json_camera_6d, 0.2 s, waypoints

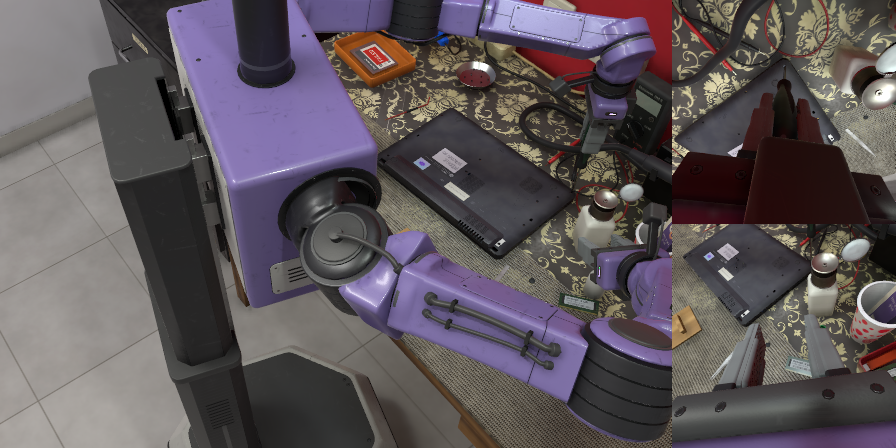R 411 35 1150, -8 -27 96, 99 -9 6, 42. L 453 -149 1321, 0 63 78, -9 77 -63, 23. Base. Camera 1096, -1 -63 -78
{"right": {"position": [0.411, 0.035, 1.150], "rotation": [-0.067, -0.959, -0.275, 0.994, -0.087, 0.061], "gripper": 0.042}, "left": {"position": [0.453, -0.149, 1.321], "rotation": [0.996, 0.067, -0.060, -0.090, 0.774, -0.627], "gripper": 0.023}, "base": [0.000, 0.000, 0.000]}

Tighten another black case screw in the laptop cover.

{"right": {"position": [0.411, 0.034, 1.150], "rotation": [-0.066, -0.961, -0.269, 0.994, -0.085, 0.062], "gripper": 0.042}, "left": {"position": [0.453, -0.148, 1.323], "rotation": [0.735, 0.524, -0.430, -0.678, 0.571, -0.463], "gripper": 0.000}, "base": [0.000, 0.000, 0.000]}
